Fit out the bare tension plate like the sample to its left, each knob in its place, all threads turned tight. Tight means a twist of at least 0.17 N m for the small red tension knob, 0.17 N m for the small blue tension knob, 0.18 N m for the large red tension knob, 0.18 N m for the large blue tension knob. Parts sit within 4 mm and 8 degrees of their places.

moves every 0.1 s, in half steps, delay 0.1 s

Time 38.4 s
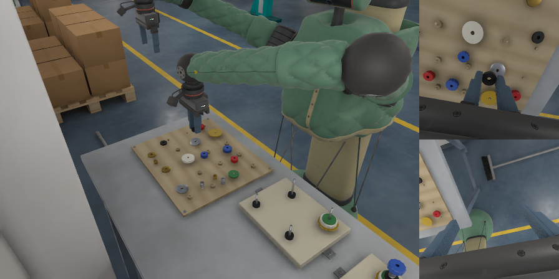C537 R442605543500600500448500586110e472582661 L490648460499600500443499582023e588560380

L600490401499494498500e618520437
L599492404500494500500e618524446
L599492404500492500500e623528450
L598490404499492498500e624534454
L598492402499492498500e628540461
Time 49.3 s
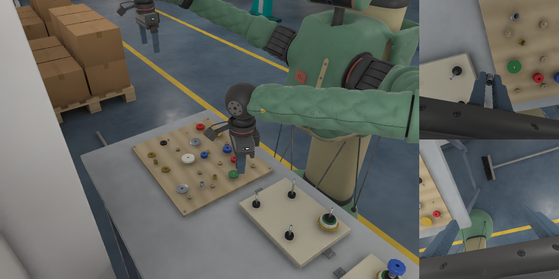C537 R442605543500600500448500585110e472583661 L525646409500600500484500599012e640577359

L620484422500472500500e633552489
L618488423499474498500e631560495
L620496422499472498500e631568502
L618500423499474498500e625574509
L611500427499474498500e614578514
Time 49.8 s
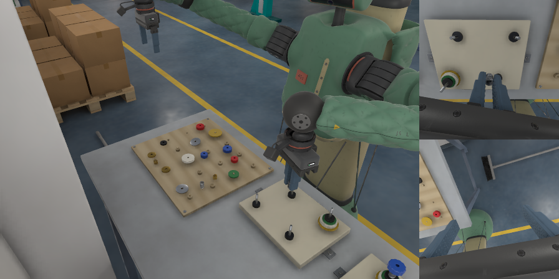C537 R442605543500600500448500586110e472583661 L555644389499600500461500592012e678594359

L603500433499476498500e603580518
L575500454499482498500e568556515
L548500471499490498500
L522498487499496498500
hold
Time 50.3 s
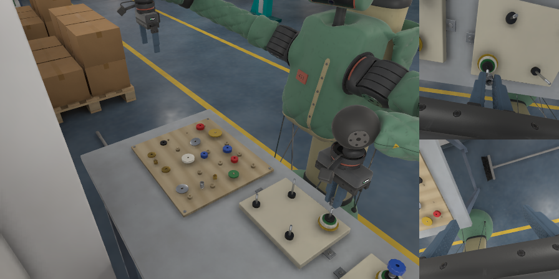C537 R442605543500600500448500586110e472583661 L572645378500600501449500586012e696608363

hold
hold
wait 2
L500496504
hold
L500496504
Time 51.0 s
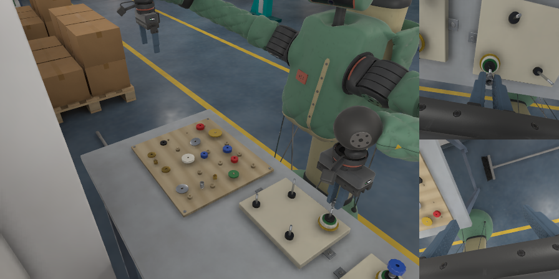C537 R442605542500600500448500585110e472583661 L572645378500600500448500586012e696608363

hold
hold
L501496502
L501502502
L502512504
L504526503
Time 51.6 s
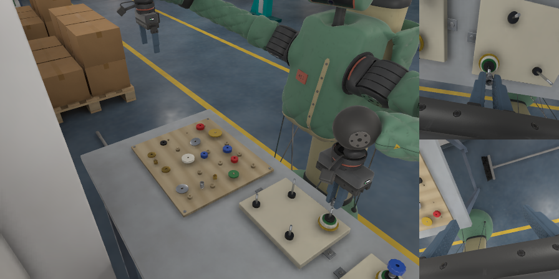C537 R442605543500600500448500586110e472583661 L572646378500600500449500586012e696608363

L504538503
L501542502
L501536502
L501522502
L501508502
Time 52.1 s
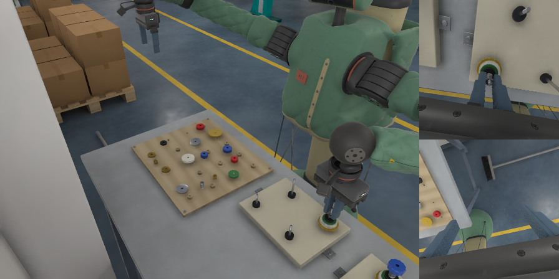C537 R442605542500600500448500586110e472583661 L572655378500600500448500586012e697611363

hold
hold
L502498504500500500510
L502498504500500500508
hold
L501496502
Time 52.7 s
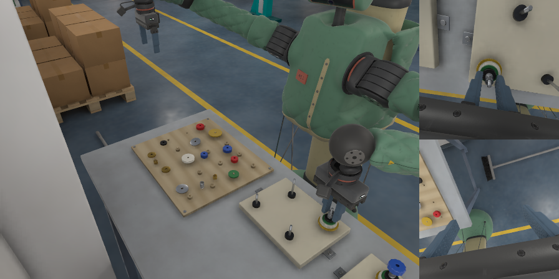C537 R442605542500600500448500586110e472583661 L572656378500600500448500586020e697611363

hold
hold
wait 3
L501482502
L499466503500500500520
L495450512
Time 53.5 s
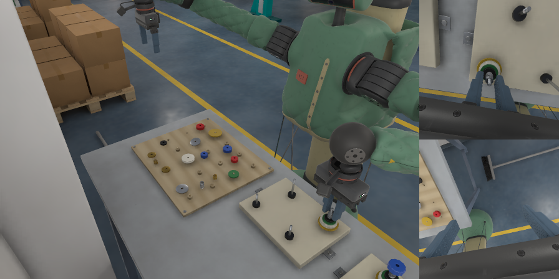C537 R442605542500600500448500586110e472583661 L572653378500600500448500586020e697611363

L484446526e469462491
L462458555e444440486
L441476583e417424481
L427492604e392416480
L423498610e378416485
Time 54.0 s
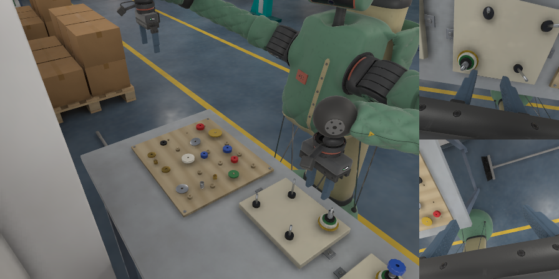C537 R442605543500600500448500586110e472583661 L561644394500600500448500586040e681595359

L424500612e375416491
L424502612e367422497
L420506614e356426503
L423510610e353436511
L421514611e348442518
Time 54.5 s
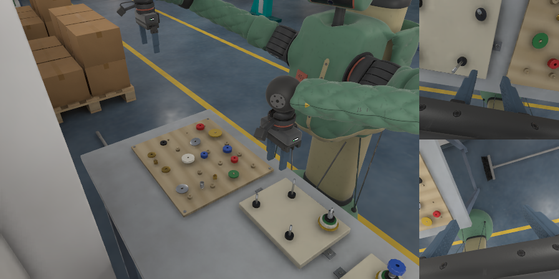C537 R442605543500600500448500585110e472583661 L540646423501600500448501586040e648575359

L422518608e349456524
L423518610e347460534
L423516610e345464544
L421516611e346472550
L422516608e351482554
